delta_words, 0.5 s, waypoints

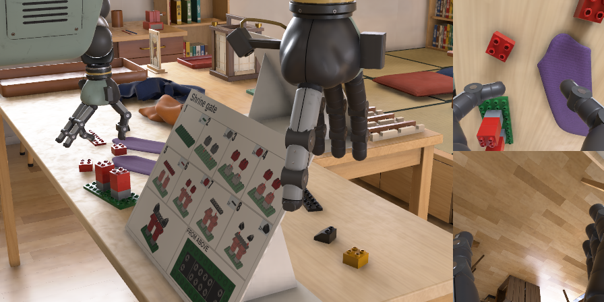R 88 221 603, 1 100 0, 42 0 91, 126, tips 0 -75 145, 23 74 147, 0 74 147, -23 74 147. L -298 477 1504, 1 100 -1, 82 0 58, 60, tips 0 46 144, 23 -102 129, 0 -32 132, -23 -102 129. Base. Camera 1336, 0 32 95, 100 1 0

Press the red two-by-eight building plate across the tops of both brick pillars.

R left 1 L left 43 down 14 away 124 cw 3 close 12t500489486i500500500m500501499r500500500
